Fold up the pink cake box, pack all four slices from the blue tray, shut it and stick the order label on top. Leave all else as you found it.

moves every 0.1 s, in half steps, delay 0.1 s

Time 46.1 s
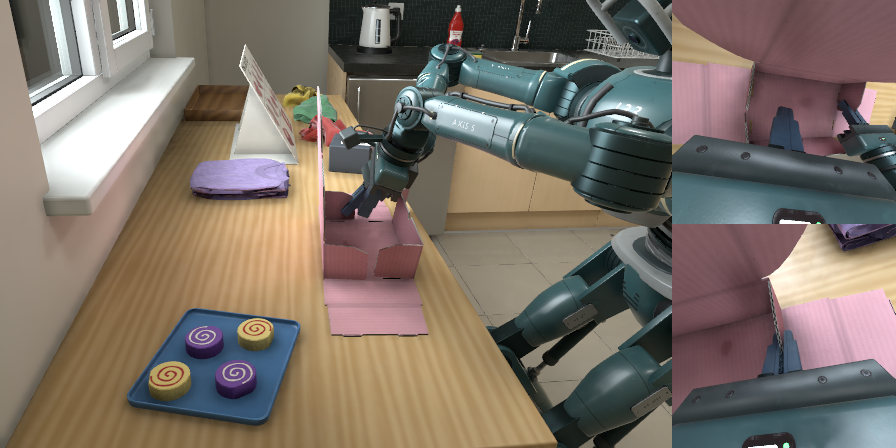C526 R511614507436577497496500600002e570545575 L517591453470590530508471595000e581542378

R502518498 L503494388533502483500
R502512500494498492500 L503492376535504482500
R500504502484498491500 L503494374537504482500
R500496504476498493500 L505504376539504488500
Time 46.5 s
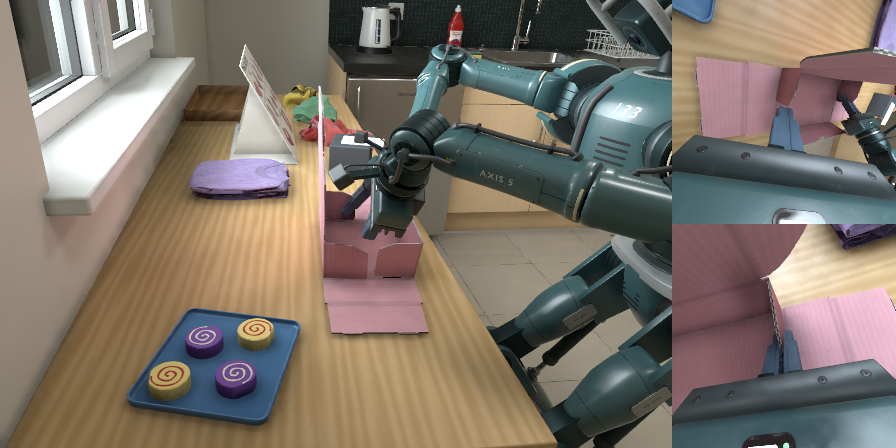C526 R511614507437578495495503600003e570546575 L518589431481584551505449586000e591548365

R500488504474500495500 L507516384536504494500e546538466
R500484504476500499500 L506522404530504497500e529528479
R498486506478500499500 L503526430522504499500e514522491
R498492504486500499500 L501542472514502501500
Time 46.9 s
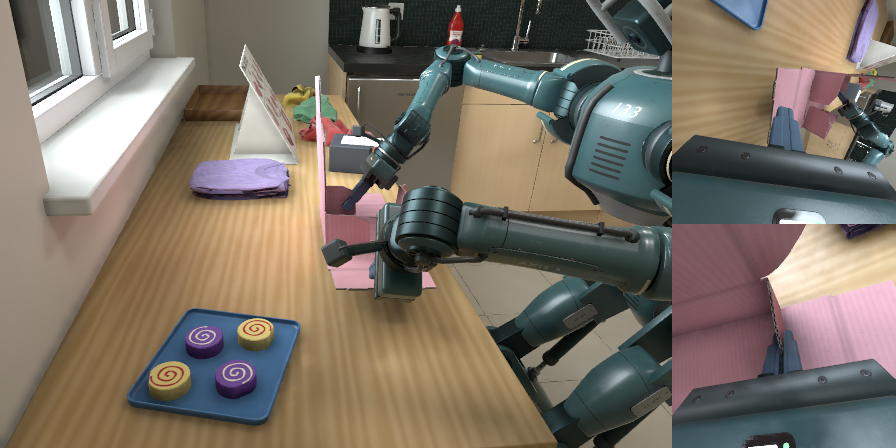C526 R511611508440577479495523597002e576547584 L519593406487568572505428569000e601558357

R498496502492502500500 L500556508
L496560536504500500500
L496556554504500500500
R500502500500500500500 L495548568506500500500
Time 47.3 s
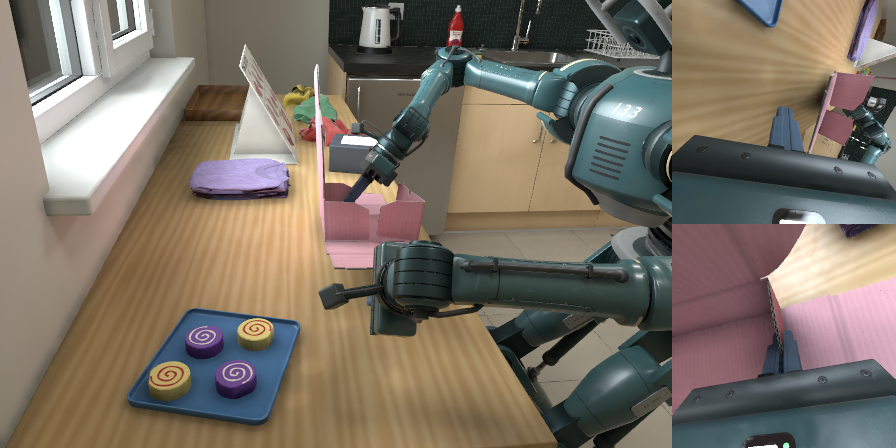C526 R511610508440577477496525597002e577548585 L519604411487564575505424565000e601562358

R500502500502500502500 L495534574508502500500
R500508498508500502500 L495504570510502500500e479506515
R500512494514500501500 L495482558508500500500
R500516494520500503500 L499490534506500502500
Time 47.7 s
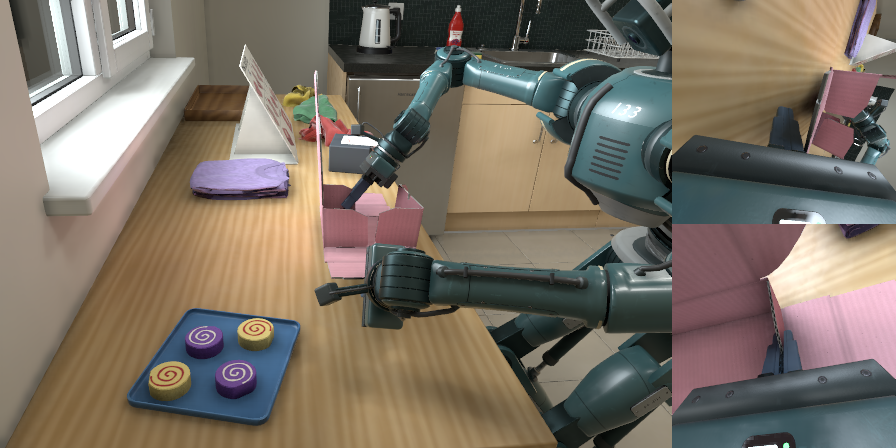C526 R511612508440578482496519598002e575547583 L518608427488559580506420560000e596566361

R498520494524500503500 L499512518504500500500
R498520494524500501500 L499520514
R500520496522500501500 L497510518498500500500
R502524498e487494475 L497494526494500500500
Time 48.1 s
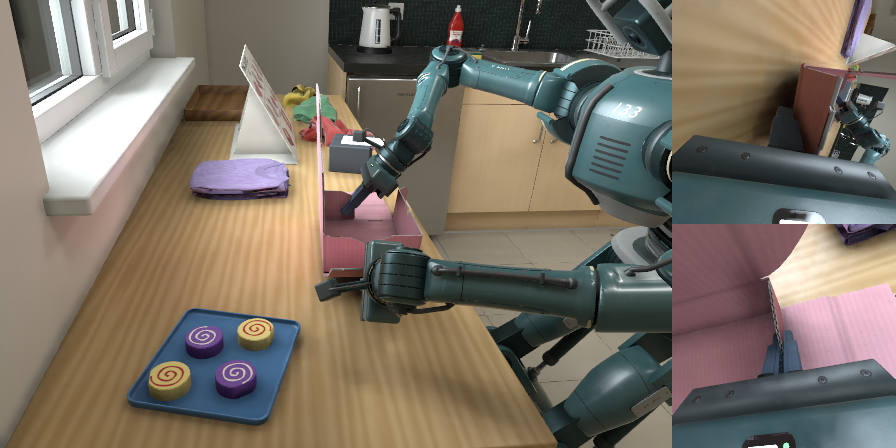C526 R511614506437577496496502600002e570546575 L518610431488558580506420559000e595568363

R502528500e493500486 L497478530492500500500
R502530502502498494500e496510496 L496474536490500500500
R500530502 L496476538490498500500
L496482536492498500500
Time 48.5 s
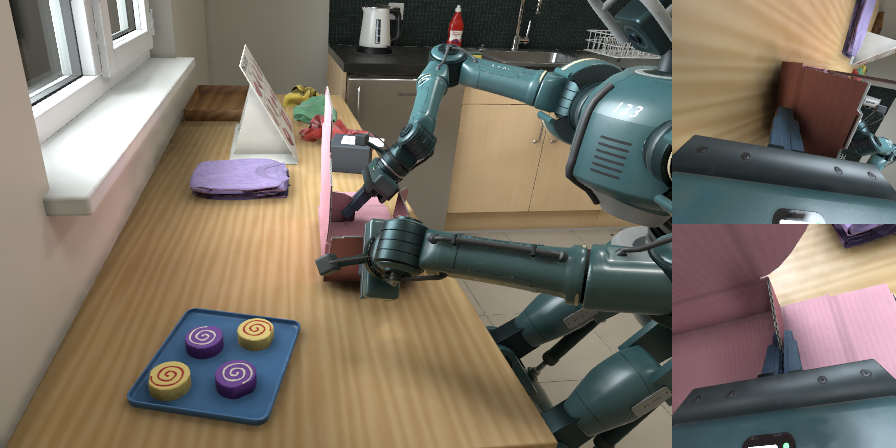C526 R511615506436577497496500600003e570546574 L517605438487564576505424565000e592563364

L497488532492500498500
L497494520
hold
hold
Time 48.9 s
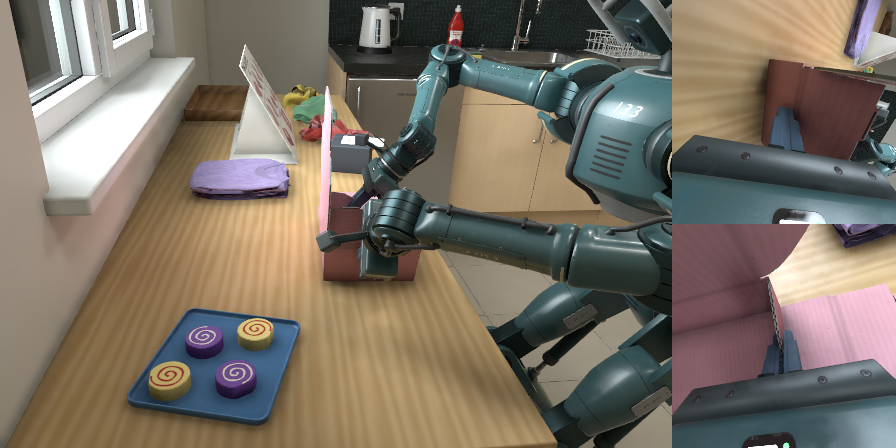C526 R511615506436577497496501600002e570546574 L517603442487567573505427568000e590561366

L494490504498500500540
L492478508494500500540
L492472508500500500540
L494476510508502500540
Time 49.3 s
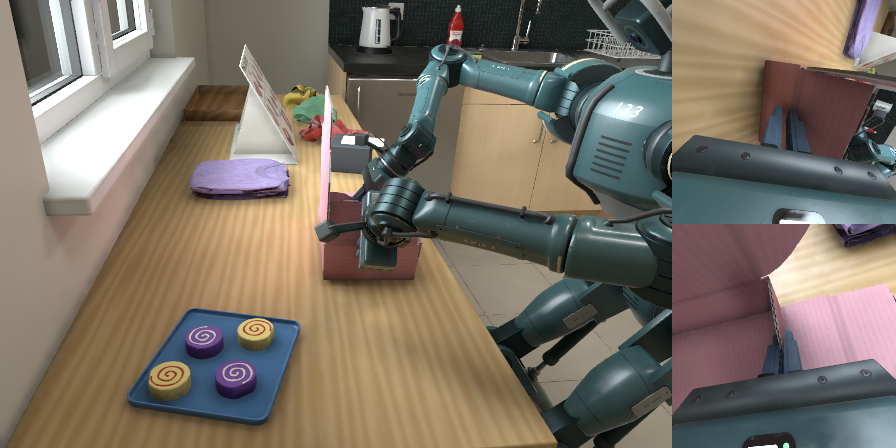C526 R511615506436577496496501600003e570546574 L516600443487569571505428570012e589560366

L495482516510502500540
L495490526508500500534
L495502532500500500500
L495512534492500498500e479486519
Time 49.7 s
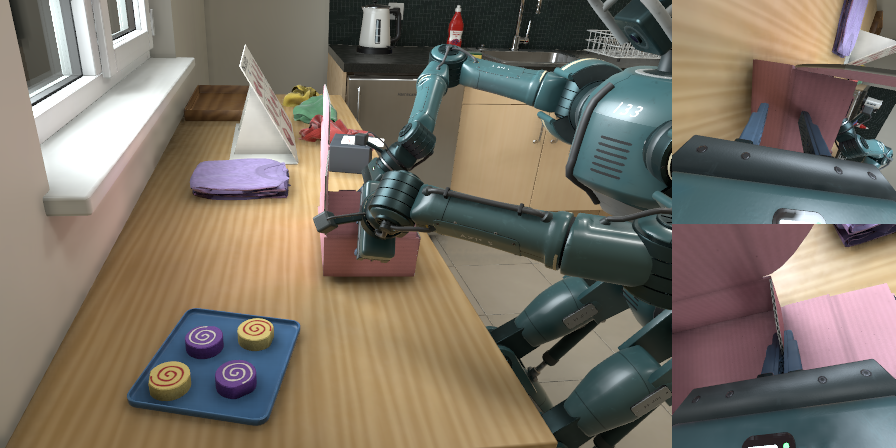C526 R511615506436577496496502600003e570546575 L516597446487565575506425566048e588560367

L497520534482498497500
L497528528470496497500
L499532522460496496500
L499538516454494498500
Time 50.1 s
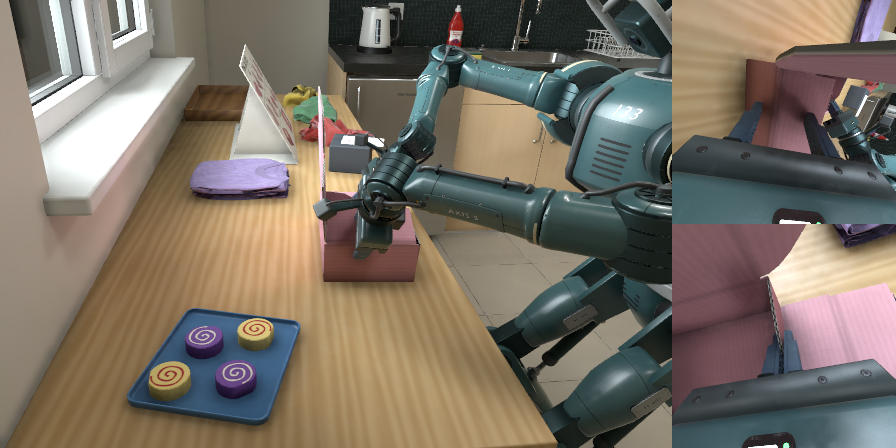C526 R511615506437577497496500600003e570546574 L515600451486576563503437577059e584555372

R500526502 L500540510452492506500
R502522502 L498542502451492518500
R502520502 L500540494451490524500
R502516502 L501534486453488526500e486448535
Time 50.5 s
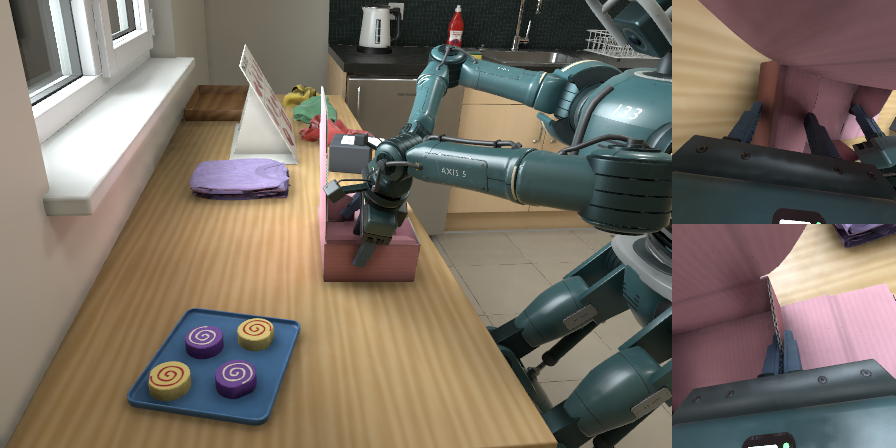C526 R511615506437577497496500600003e570546574 L515607453476592532502468595060e579546379

R502514502 L499530480457486528500
R502512502 L495524482463486526500
R502510502 L495516488477492517500
hold
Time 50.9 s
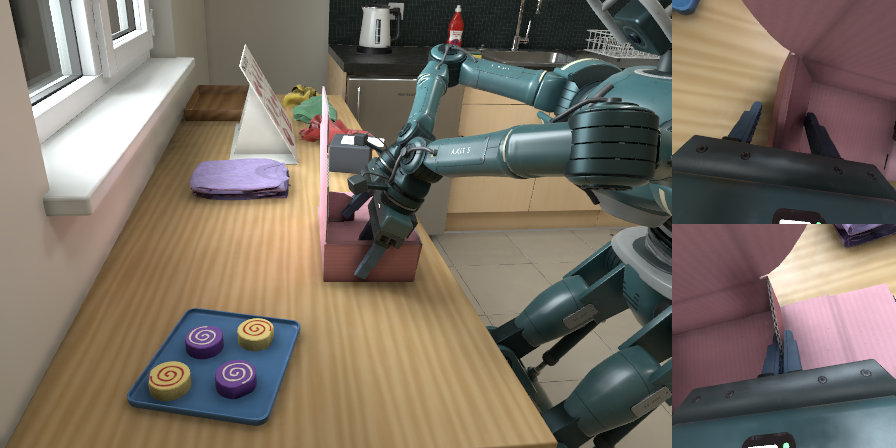C526 R511615506437578497495500600002e570545574 L515612449454589501496497600060e576537388

hold
hold
L500504496496496508460
L502506494493494516460
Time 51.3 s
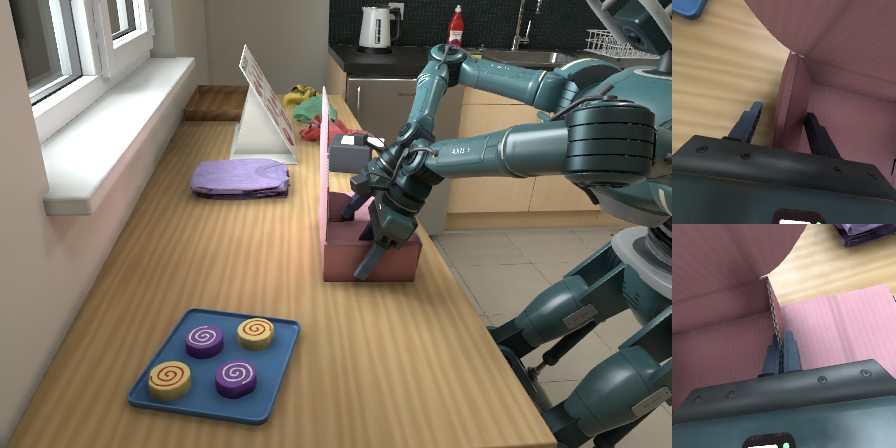C526 R511615506437578497495500600002e570545574 L514612448453588500495498600060e576537388

L502506494495496512460
L500502494498498504460
L500502494498498500460
L500502496500500500467
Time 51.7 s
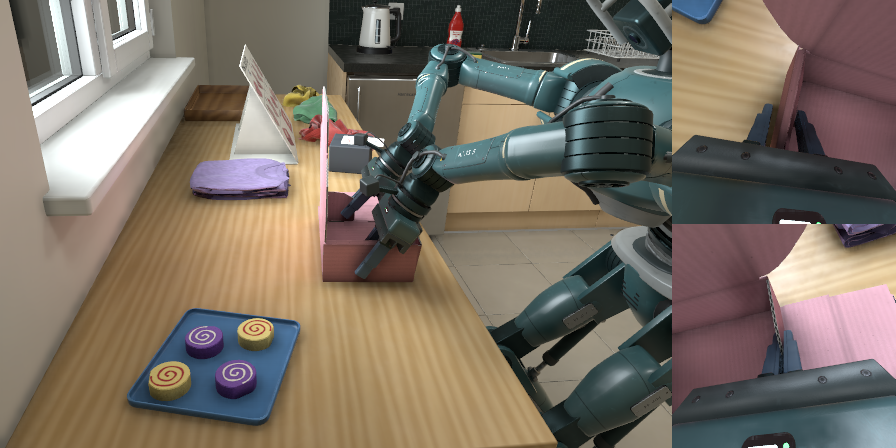C526 R511615506437578497495500600002e570545574 L515613447447585496493500600024e575537388

L500500496500500500500
hold
L498498500
hold
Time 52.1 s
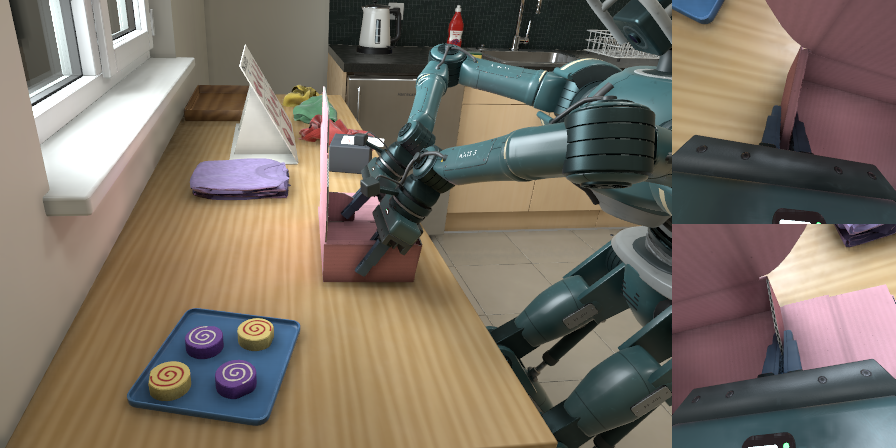C526 R511615506437578497495500600002e570545574 L515613447447585496493500600010e576537388

hold
L498498502
L498498502502498500504
L498506502
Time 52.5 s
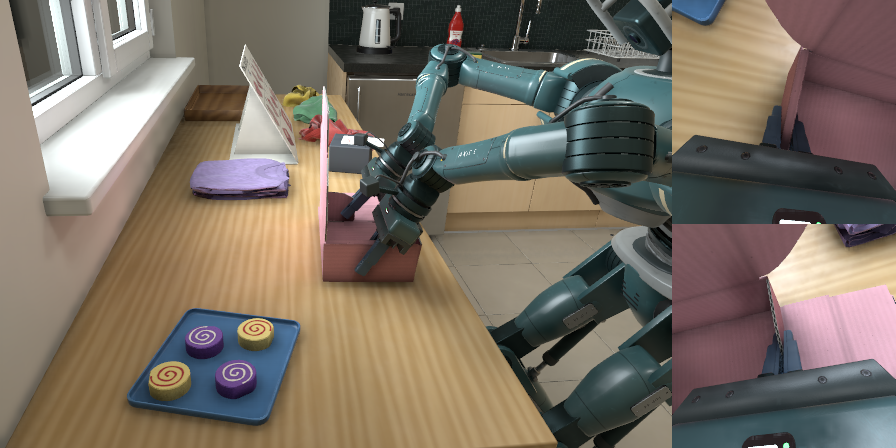C526 R511615506437578497495501600002e570546574 L515613447447585496493501600009e576537388

L500514502
L500518500
L500526500
L500532500
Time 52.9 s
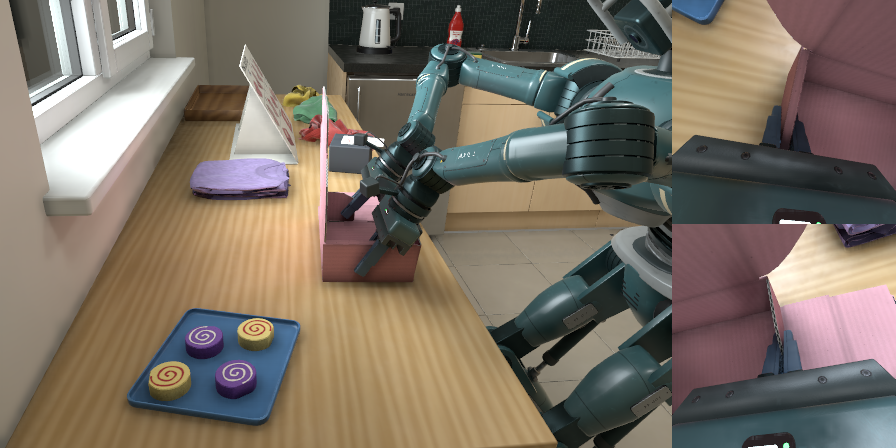C526 R511615506437578497495500600002e570546574 L515613447446584496493500600010e575537388

L500538500
L502542500500500496500e492514510
L502544500
L502546500
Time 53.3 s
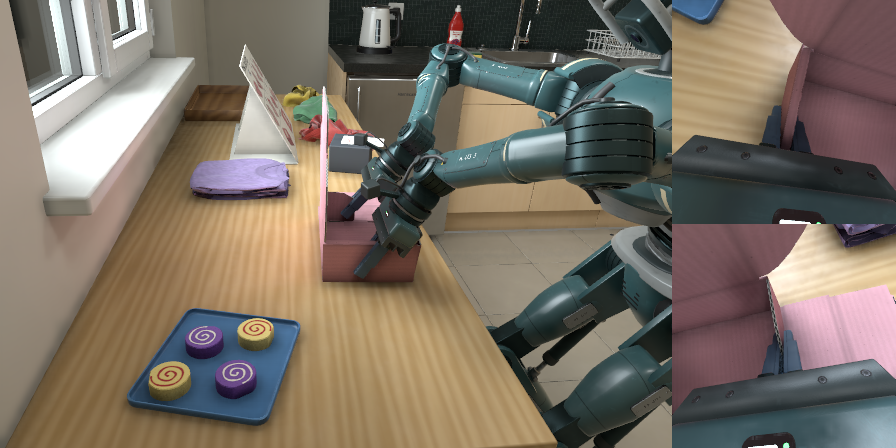C526 R511615506437578497495500600002e570546574 L515614447446584496493501600010e575538388

L502548500
hold
hold
hold
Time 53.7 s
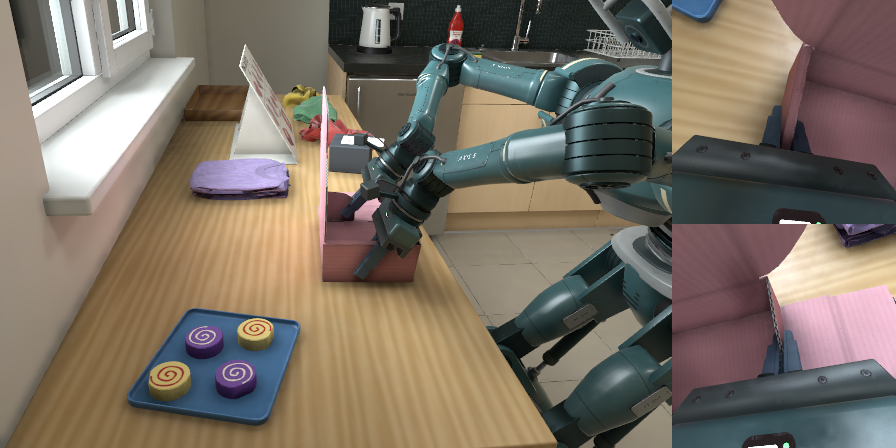C526 R511615506437578497495500600002e570546574 L515615447446584496493501600009e575538388

L502550500
L502552500
R500510500 L500552500494500498500
L500552500488500497500
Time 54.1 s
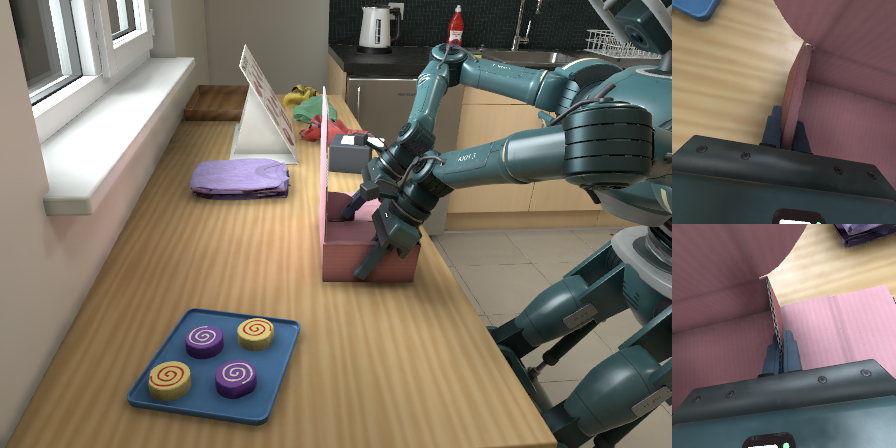C526 R511615506437578497495500600002e570546574 L515615447447584496493501600010e575538388

L500552500486498497500
L500550500484496499500
L500550500490496500500
L500548500500494502500
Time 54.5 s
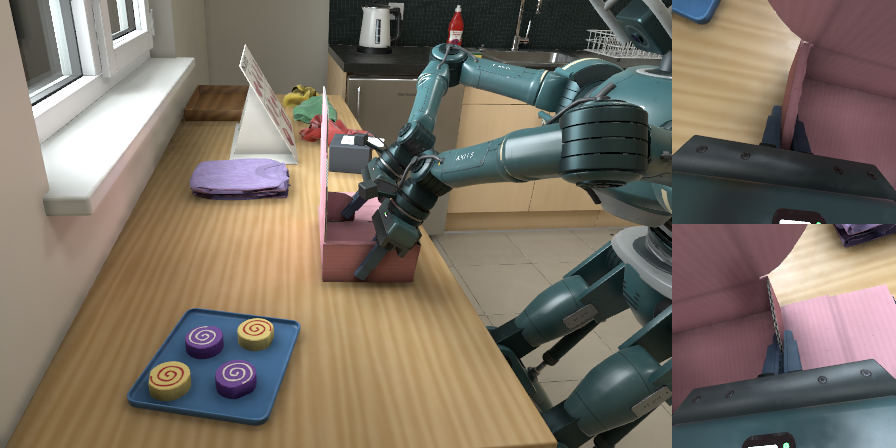C526 R511615506437578497496500600002e569546574 L515615447448585494495504600010e574538390

L500548500508494502500
L500548502514496503500
L498546502518498503500
L498546502518500503504
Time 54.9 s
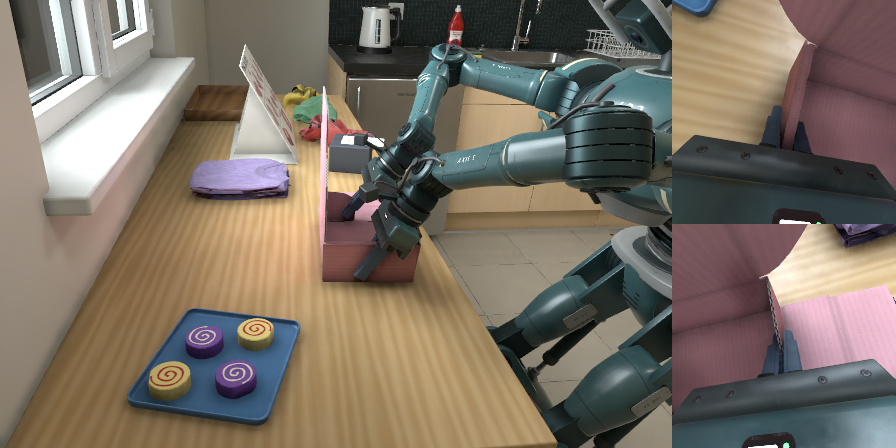C526 R511615506437578497495500600002e570546574 L515615447447585498491497600011e575539387

L500546500508504502504
L500546500500506502500e494516506
L500546500494504502500
L500548500492504502500
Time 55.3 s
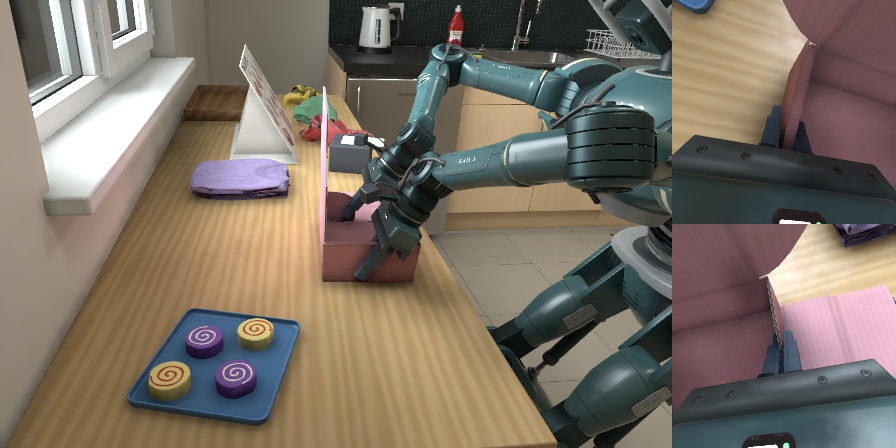C526 R511615506437578497496500600002e570546574 L515615447448585498492498600011e575538388

hold
hold
L500548498498498502490
L500550498
L500552498
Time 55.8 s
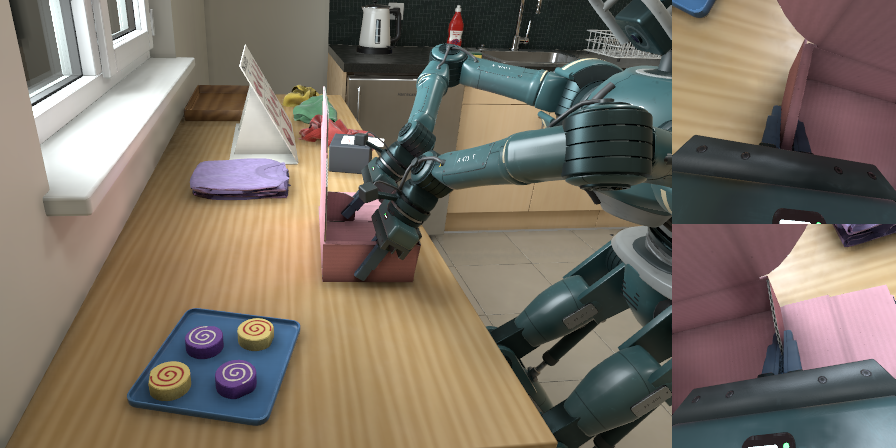C526 R511615506437578497496500600002e570546574 L515615447448585497493500600009e575538388

L500554500
L500556500
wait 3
L500554500498498502500
L500554498492498502500
L500554498484498501500
L500554498478498501500
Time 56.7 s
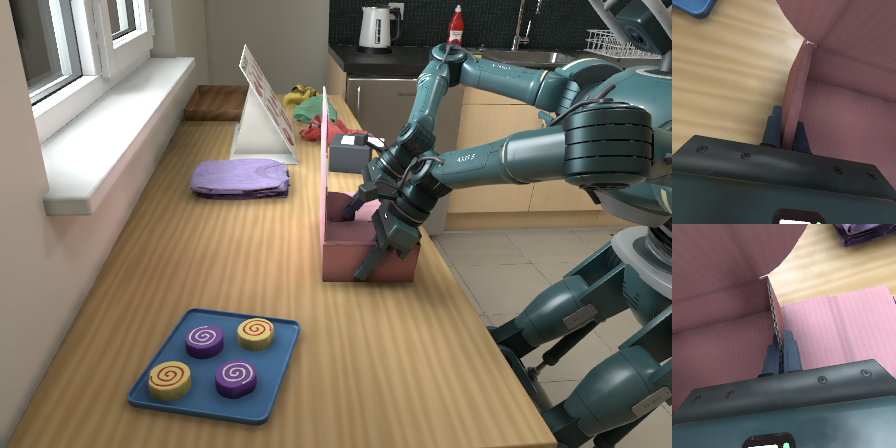C526 R511615506437578497496500600002e569546574 L515615447448585496494501600009e575538389

L500554498478496501500
L500554498486494501500
L500552500498494502500
L500552500510494502500
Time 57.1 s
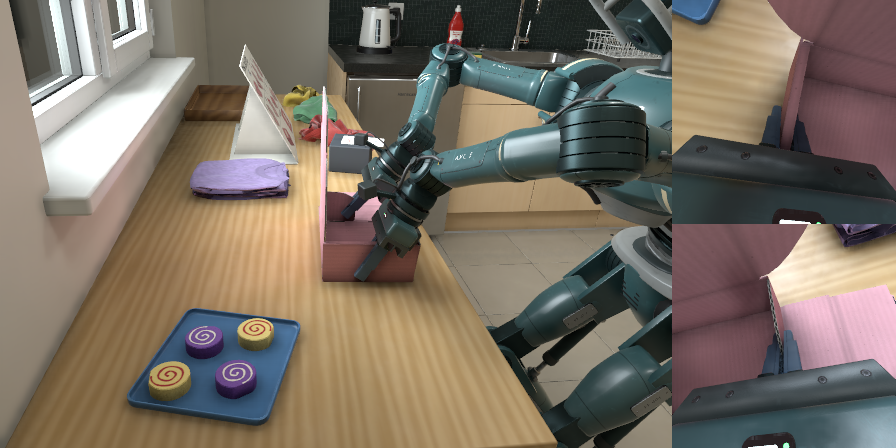C526 R511615506437578497496500600002e570546574 L515616447448585493495505600010e574538390

L498550502520494505500e503530480
L498550502526496505500e507530474
L498550502524500505500e509538468
L498550500512504505500e503536480
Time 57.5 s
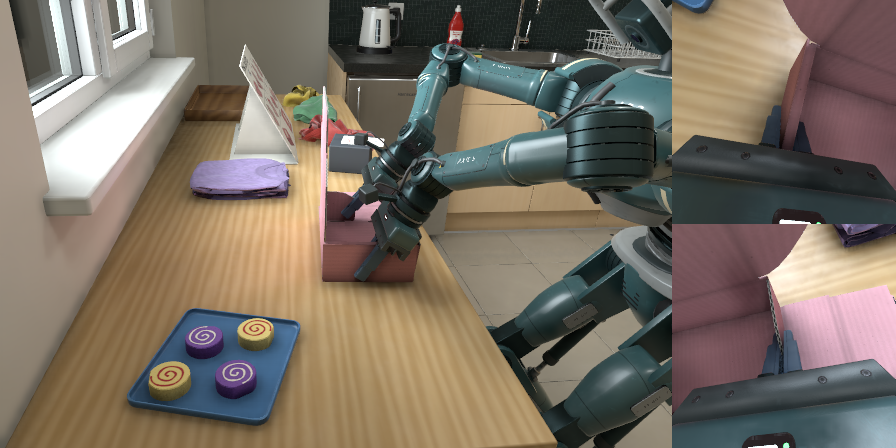C526 R511615507437578497495500600002e570545574 L515616447448585499491496600011e575538387

L498550500500506504500e494524502
L498550500494504504500
L500550498492504504500
L500550498494500504500
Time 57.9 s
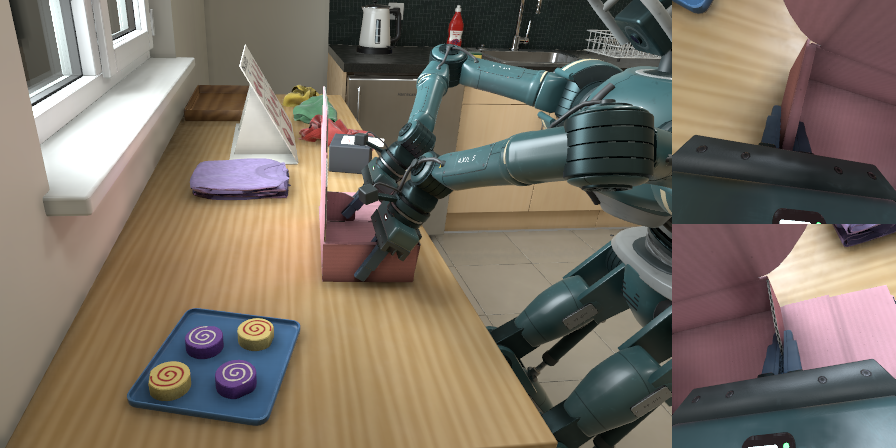C526 R512615507437578497496500600002e570546574 L515616447448586497493499600010e575538388

hold
L500550498500498504500
hold
hold
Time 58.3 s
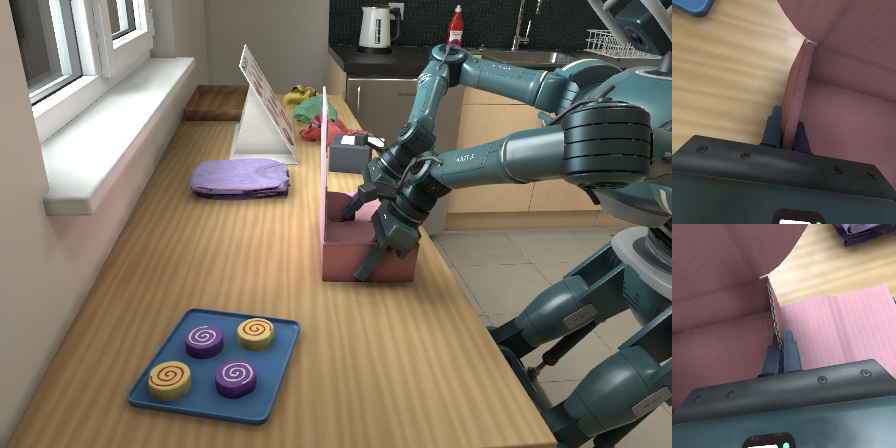C526 R512615507437578497496500600002e570546574 L515616447448586496494501600009e575538389

R496504500500500500500
hold
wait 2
R496504500500500500512 L498542500
R498502500500500498500 L498532500
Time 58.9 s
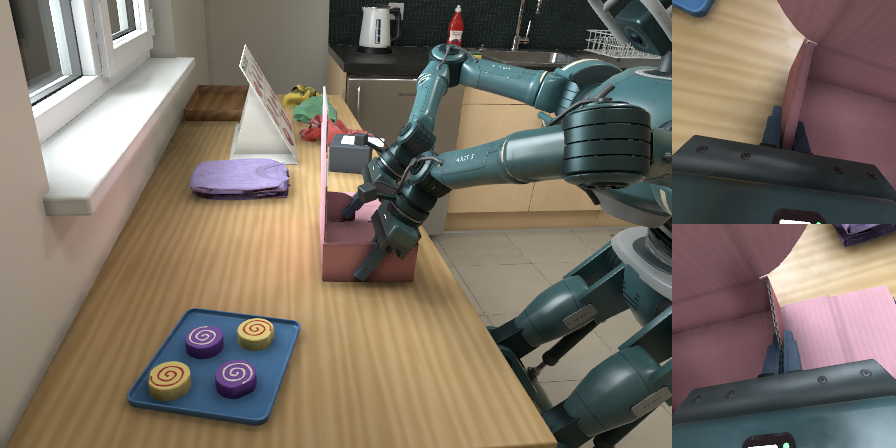C526 R512615507437578497496500600004e570546574 L515616447449586496494501600009e575538389

R512490501500500496500 L498522500
R528474501 L498514500
R546456506498498492500 L498512500
R562446513497498484500
